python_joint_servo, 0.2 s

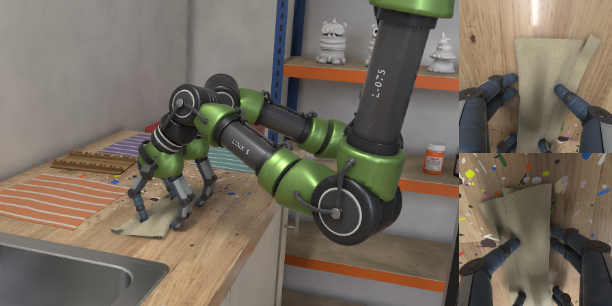R joints -25 0 111 -15 -76 -156, 483 -61 929, -2 1 -100, -100 -1 2, 44, tips 0 -31 145, 12 30 147, -12 30 147. L joints -24 0 111 -16 -76 -156, 487 69 928, -2 0 -100, 100 1 -2, 53, tips 0 36 146, 12 -34 147, -12 -35 146. Torso joints 697. Base. Camera 86 950 1330, 28 -92 -27, -95 -30 5
right.servo_j([-0.439, 0.002, 1.944, -0.268, -1.322, -2.727])
right.gripper.move(0.044)
right.move_thumb(0.000, -0.031, 0.145)
right.move_index(0.012, 0.030, 0.147)
right.move_middle(-0.012, 0.030, 0.147)
left.servo_j([-0.422, 0.004, 1.941, -0.273, -1.321, -2.725])
left.gripper.move(0.053)
left.move_thumb(0.000, 0.036, 0.146)
left.move_index(0.012, -0.034, 0.147)
left.move_middle(-0.012, -0.035, 0.146)
torso.move(0.697)
base.move(0.000, 0.000, 0.000)

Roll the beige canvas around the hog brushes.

right.gripper.move(0.039)
right.move_thumb(0.000, -0.027, 0.145)
right.move_index(0.012, 0.025, 0.147)
right.move_middle(-0.012, 0.026, 0.147)
left.gripper.move(0.049)
left.move_thumb(0.000, 0.032, 0.146)
left.move_index(0.012, -0.029, 0.147)
left.move_middle(-0.012, -0.031, 0.146)
